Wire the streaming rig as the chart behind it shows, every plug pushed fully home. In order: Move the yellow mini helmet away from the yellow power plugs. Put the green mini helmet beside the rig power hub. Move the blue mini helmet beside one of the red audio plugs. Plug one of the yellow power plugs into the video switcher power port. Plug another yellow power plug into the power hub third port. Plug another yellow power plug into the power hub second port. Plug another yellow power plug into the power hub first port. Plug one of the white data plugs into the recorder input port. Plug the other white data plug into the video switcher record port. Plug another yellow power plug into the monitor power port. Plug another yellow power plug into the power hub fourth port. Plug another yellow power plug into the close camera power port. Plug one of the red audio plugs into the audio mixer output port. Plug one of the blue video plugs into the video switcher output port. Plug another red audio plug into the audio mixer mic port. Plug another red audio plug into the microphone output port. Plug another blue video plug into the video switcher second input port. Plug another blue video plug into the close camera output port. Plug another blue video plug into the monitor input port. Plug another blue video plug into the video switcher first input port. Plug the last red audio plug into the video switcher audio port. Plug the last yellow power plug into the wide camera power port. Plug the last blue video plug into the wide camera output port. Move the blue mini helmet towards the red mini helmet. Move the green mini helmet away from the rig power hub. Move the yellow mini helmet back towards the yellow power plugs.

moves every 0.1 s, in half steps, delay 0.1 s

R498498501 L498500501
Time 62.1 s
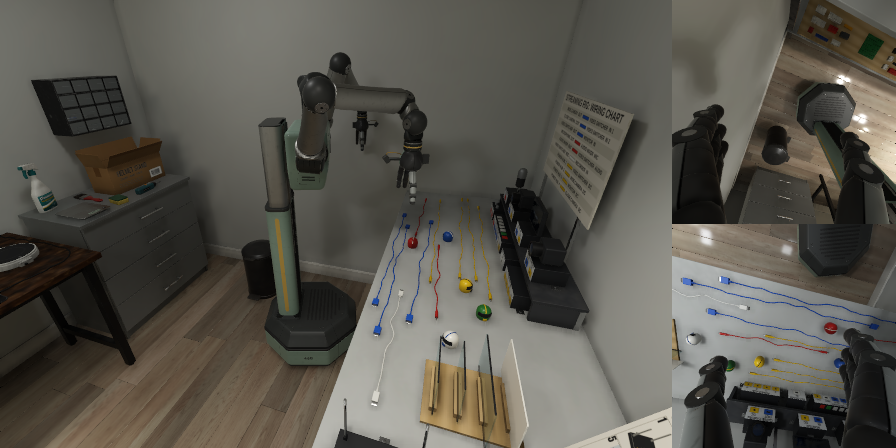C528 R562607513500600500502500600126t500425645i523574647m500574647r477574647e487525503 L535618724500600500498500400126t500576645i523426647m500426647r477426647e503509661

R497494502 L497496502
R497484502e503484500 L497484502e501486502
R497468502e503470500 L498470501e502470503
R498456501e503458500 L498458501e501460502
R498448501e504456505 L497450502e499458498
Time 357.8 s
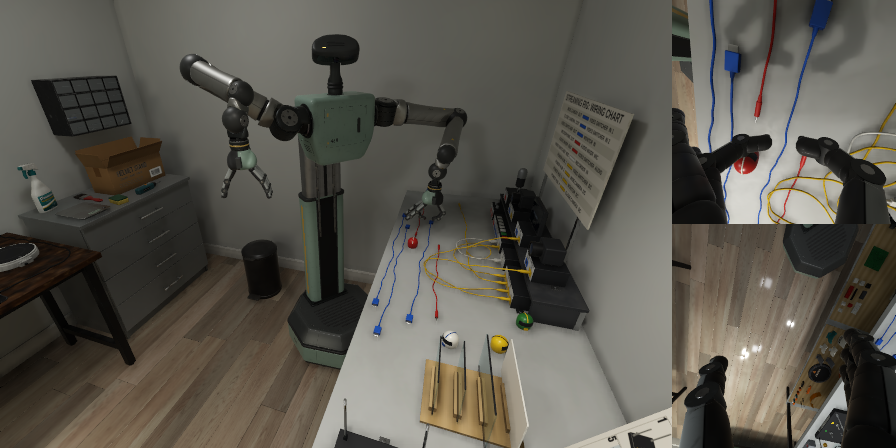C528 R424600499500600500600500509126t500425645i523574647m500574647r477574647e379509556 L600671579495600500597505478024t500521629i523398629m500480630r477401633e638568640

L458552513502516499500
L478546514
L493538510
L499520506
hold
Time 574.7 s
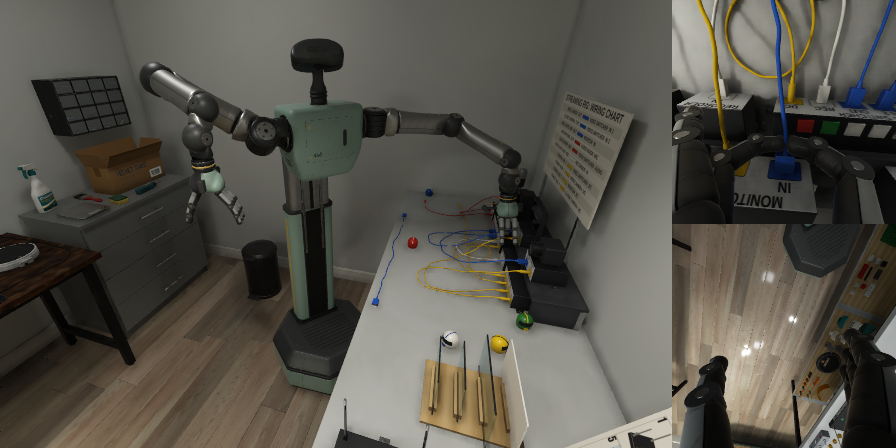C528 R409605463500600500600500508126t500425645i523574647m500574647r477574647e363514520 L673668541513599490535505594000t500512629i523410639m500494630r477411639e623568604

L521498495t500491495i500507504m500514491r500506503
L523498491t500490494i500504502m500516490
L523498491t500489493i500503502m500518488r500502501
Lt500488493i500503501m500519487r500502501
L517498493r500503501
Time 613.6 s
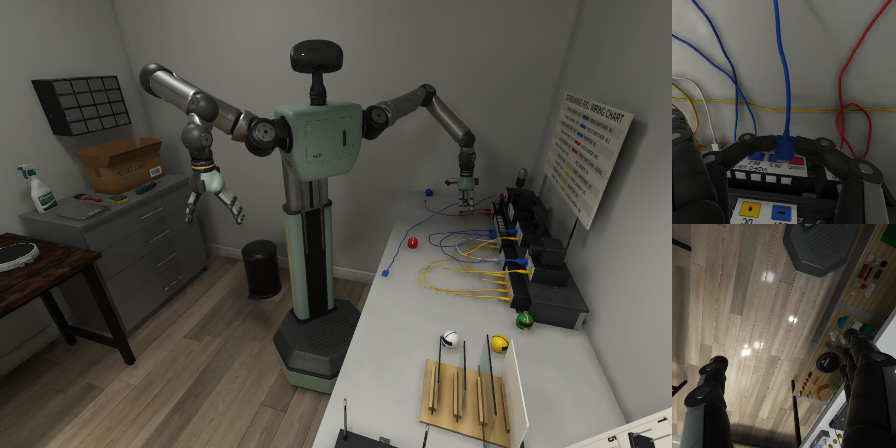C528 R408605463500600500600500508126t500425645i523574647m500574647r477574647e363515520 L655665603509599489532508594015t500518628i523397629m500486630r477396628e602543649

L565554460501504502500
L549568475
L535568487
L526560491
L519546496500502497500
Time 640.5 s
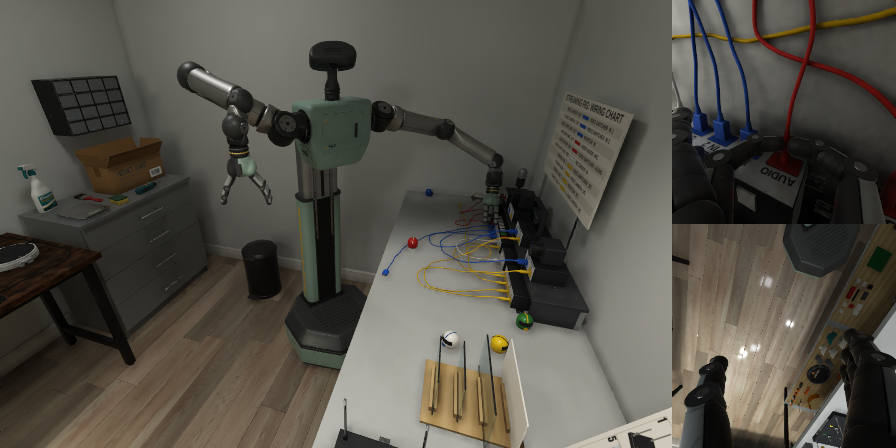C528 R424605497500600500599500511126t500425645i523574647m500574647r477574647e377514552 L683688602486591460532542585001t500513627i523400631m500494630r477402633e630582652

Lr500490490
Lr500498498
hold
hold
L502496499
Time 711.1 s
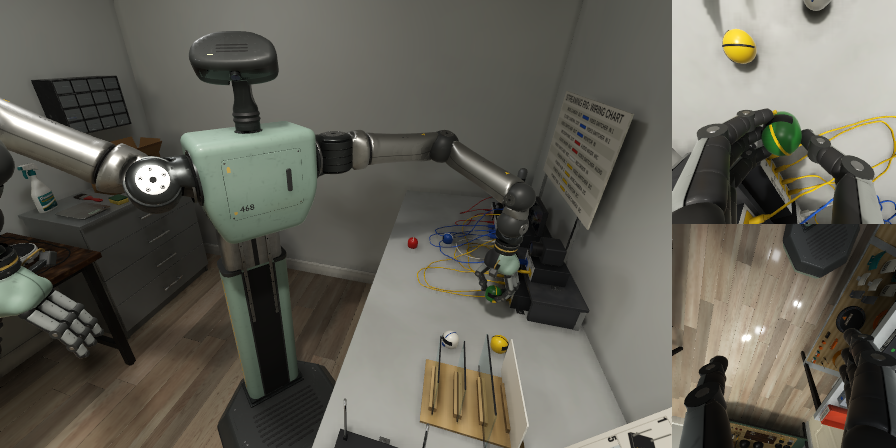C528 R375605346500600500599500513126t500425645i523574647m500574647r477574647e328514401 L617663443500600500430500571038t500526644i523479646m500471647r477480645e582565503

L496504501500500500500
hold
L498498501
L497504502
L497528502
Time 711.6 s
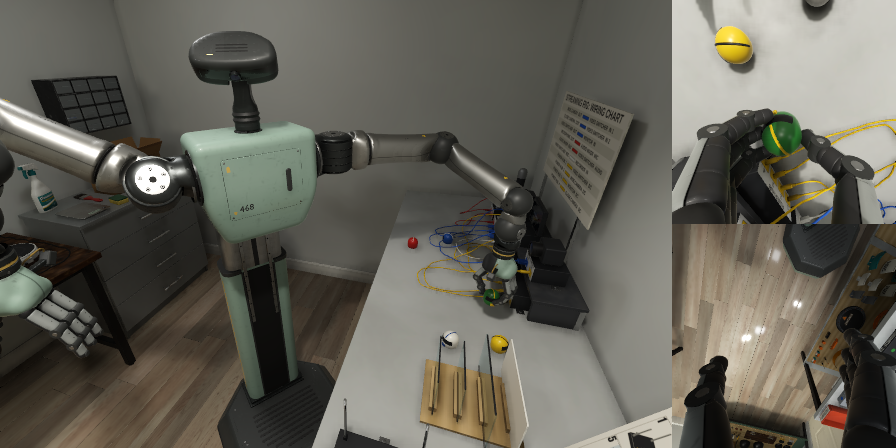C528 R375605346500600500599500513126t500425645i523574647m500574647r477574647e328514401 L617665443500600500430500571038t500526644i523479646m500471647r477480645e582566502

L500554503
L501568502
L500566500
L498552501
L500536503e501508484
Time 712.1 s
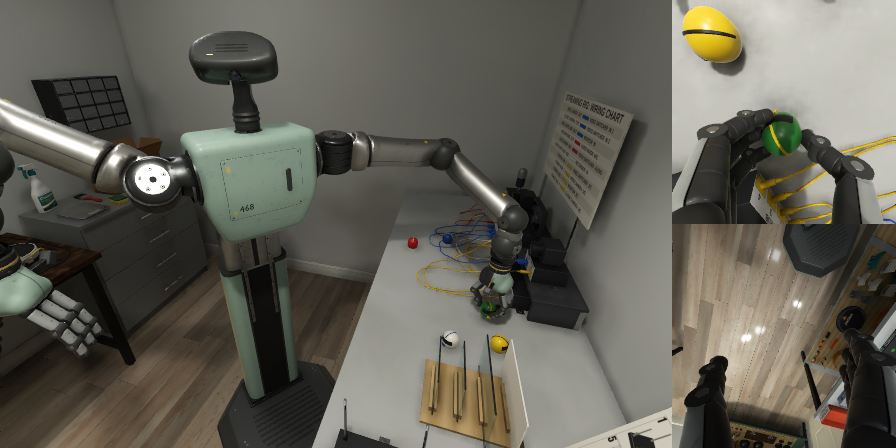C528 R375605346500600500599500513126t500425645i523574647m500574647r477574647e328514401 L617680443499600500429499571038t500526644i523479646m500471647r477480645e582570498

L500518503
hold
hold
hold
Lt500492499i500502500m500510498
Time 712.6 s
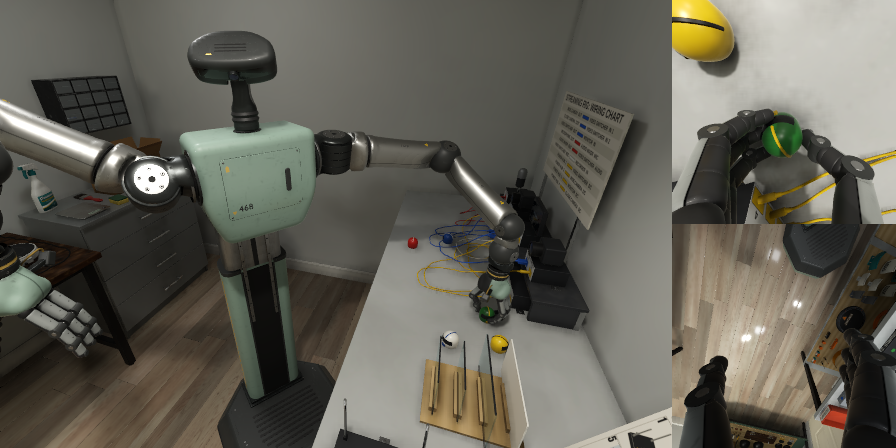C528 R375605346500600500599500513126t500425645i523574647m500574647r477574647e328514401 L617684443500600500429500571037t500526644i523480645m500471647r477481645e583571496

Lt500497500i500501500m500504500
Lt500501500i500499500m500499500
Lr500499500
Li500498500m500499500r500498500
Lt500501500m500499500
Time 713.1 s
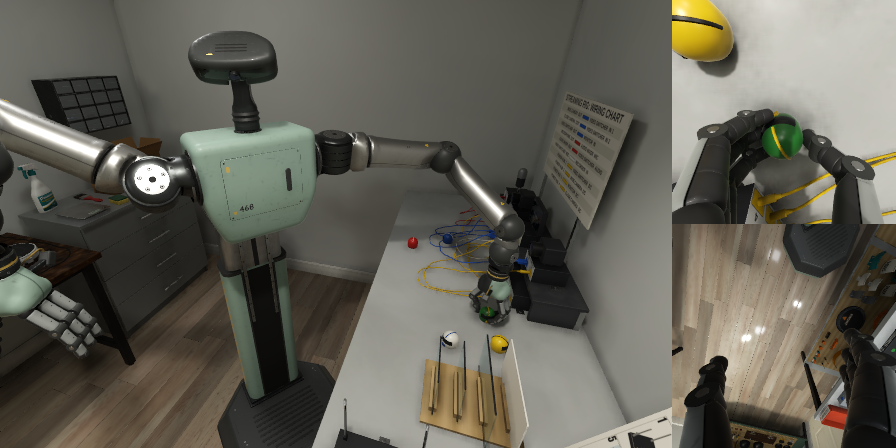C528 R375605346500600500599500513126t500425645i523574647m500574647r477574647e328514401 L617685443500600500429500571040t500528645i523479645m500470647r477481645e583572496

Lt500503500i500497500m500497500r500496500
Lt500508500i500491501m500493500r500490501
Lt500511500i500486501m500491500r500485501
Lt500512500i500485501m500490500r500484501
L498498501t500508500i500489500m500494500
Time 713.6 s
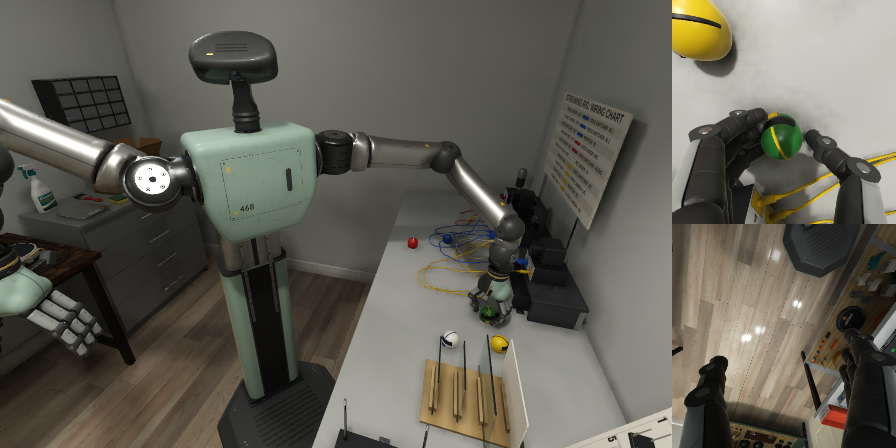C528 R375605346500600500599500513126t500425645i523574647m500574647r477574647e328514401 L617685443500600500429500571055t500535645i523469646m500463647r477469646e583572496

Lm500498500r500493501
Li500497500m500501500
hold
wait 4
L498492501
L497470500
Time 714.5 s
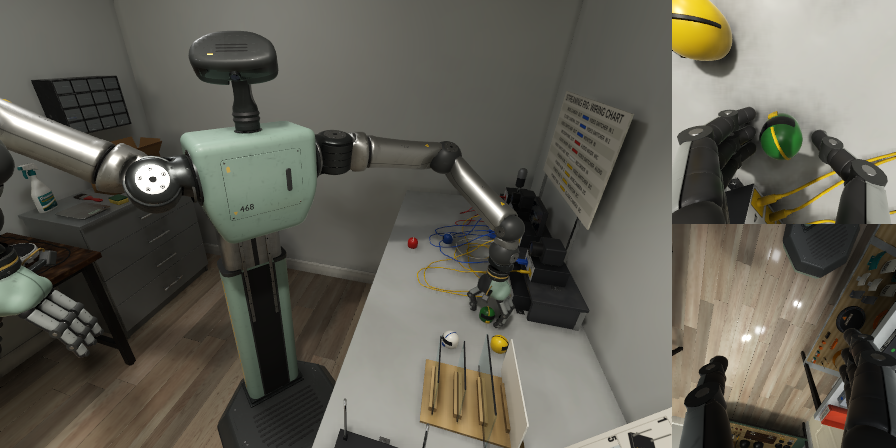C528 R375605346500600500599500513126t500425645i523574647m500574647r477574647e328514401 L617685443499600500429500571064t500541645i523460647m500460647r477460647e583572496

L497444500500502500500
L497422492500512500500
L497410485500524500500
L495406476500536500500
L494410465498544501500
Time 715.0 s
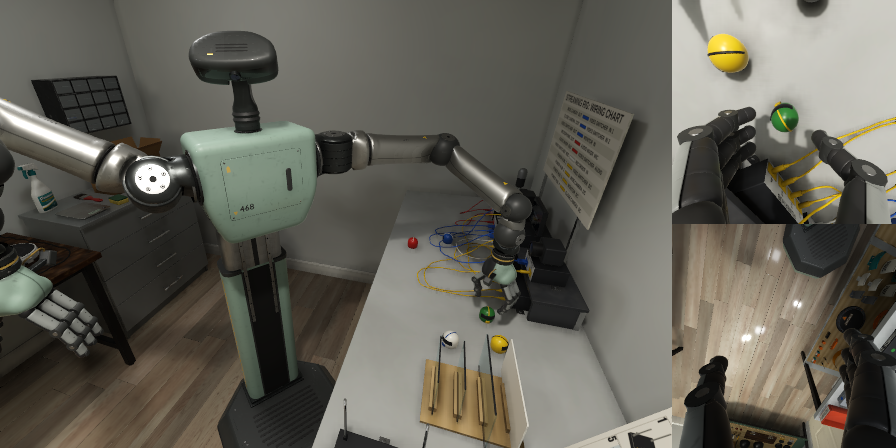C528 R375605346500600500599500513126t500425645i523574647m500574647r477574647e328514401 L616666441500600499439501579064t500541645i523460647m500460647r477460647e582567500

Re500502497 L494424443498544501500e508472463
Re499502498 L492444424500540500500e509464434
L492484414503534500500e508468408
L492522414503528500500e505486400
L495548432502520499500
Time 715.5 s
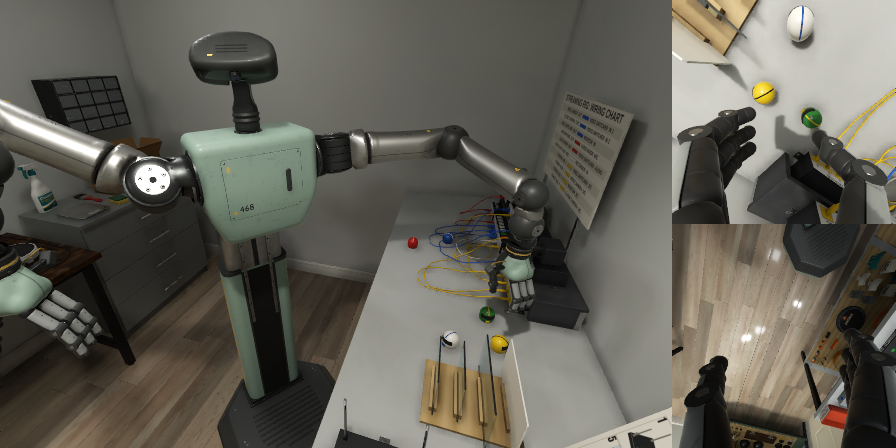C528 R375605346500600500599500513126t500425645i523574647m500574647r477574647e327514401 L615654423500600500473500596064t500541645i523460647m500460647r477460647e584559488

L497562455500512500500
L497558475
L498544487499502498500
L499524496
L497506500
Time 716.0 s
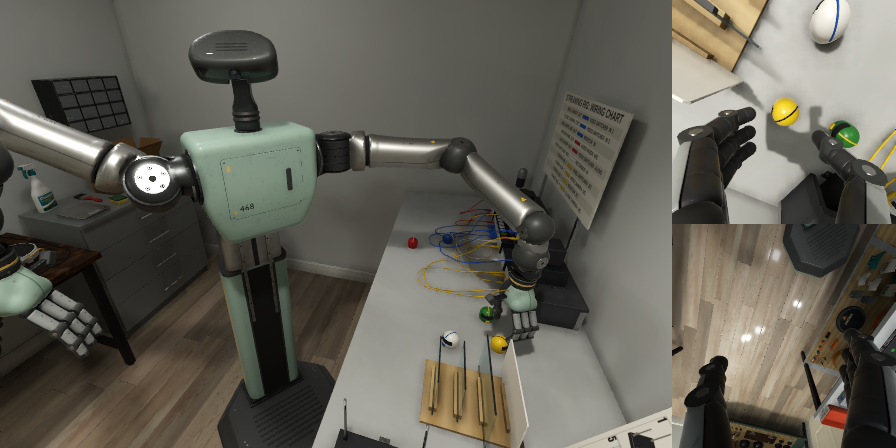C528 R375605346500600500599500513126t500425645i523574647m500574647r477574647e327514401 L614668412500600501481499598064t500541645i523460647m500460647r477460647e583563473

hold
hold
L498522504
L496546505
L496556505
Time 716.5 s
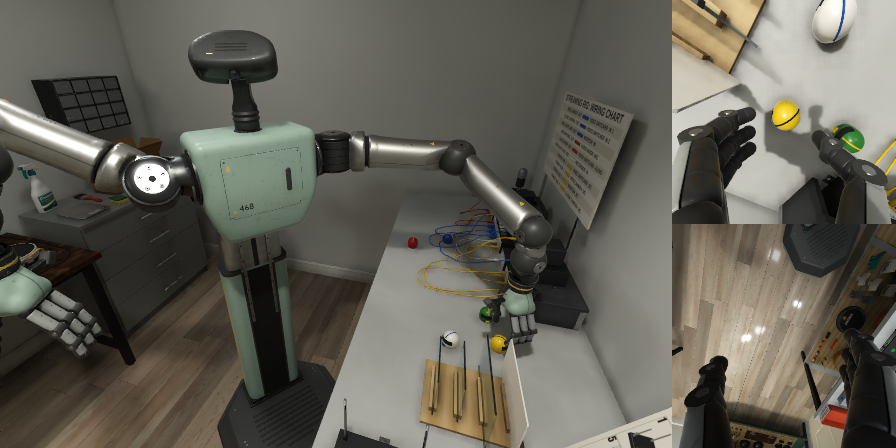C528 R375605346500600500599500513126t500425645i523574647m500574647r477574647e327514401 L614672413500600500481500598064t500541645i523460647m500460647r477460647e583565472

L500552503
L500544503
L500530503
L498516504
hold
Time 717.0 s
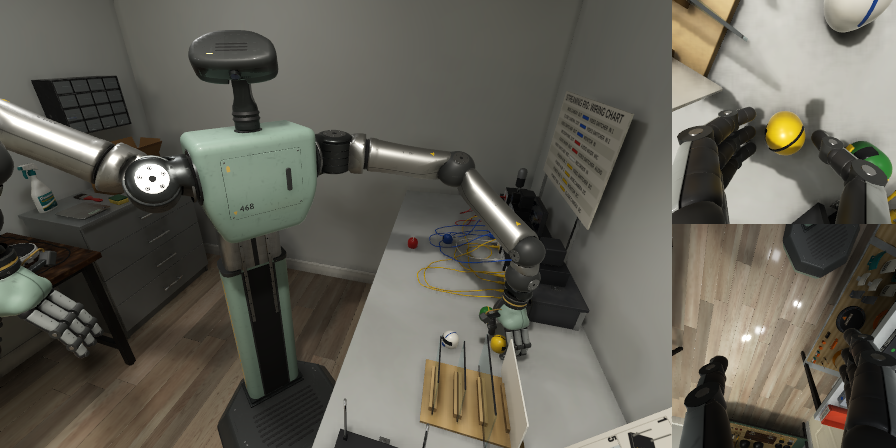C528 R375605346500600500599500513126t500425645i523574647m500574647r477574647e327514401 L614684413500600500481500598064t500541645i523460647m500460647r477460647e582572469

hold
hold
Lt500496500i500503500m500503500r500504500
Lt500493500i500507500m500507500r500507500
Lt500490500i500510500m500510500r500510500
Lt500488500i500512500m500512500r500511500
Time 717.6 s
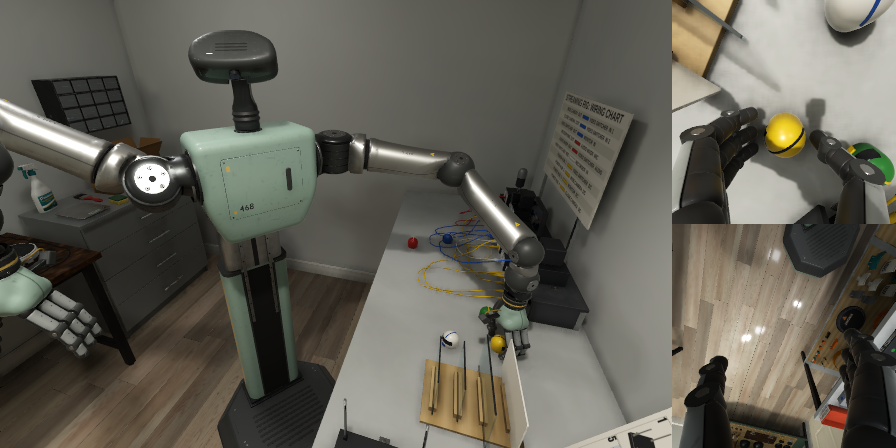C528 R375605346500600500599500513126t500425645i523574647m500574647r477574647e327514401 L613684413500600500481500598056t500538645i523464647m500464647r477464647e582572469

Lt500488500i500512500m500512500r500512500
Lt500488500i500512500m500512500r500512500
Lt500499500m500501500
Lt500496498i500499499m500504498r500500499
Lt500491497i500499499m500507498r500499499
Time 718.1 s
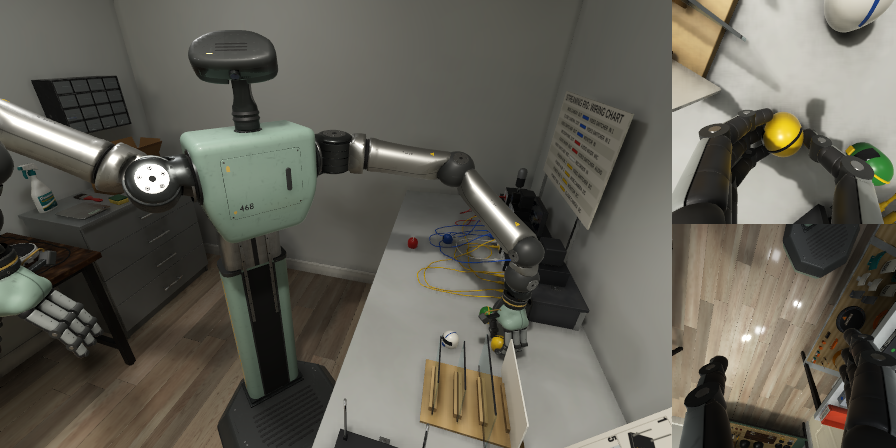C528 R375605346500600500599500513126t500425645i523574647m500574647r477574647e327514401 L613684413500600500481500598040t500529646i523479647m500471648r477479647e582572469

Lt500487496i500501498m500509497r500501498
L498494501t500489497i500502499
L498484501t500488497i500504499m500512497r500504499
L498468501m500514497
L500452500
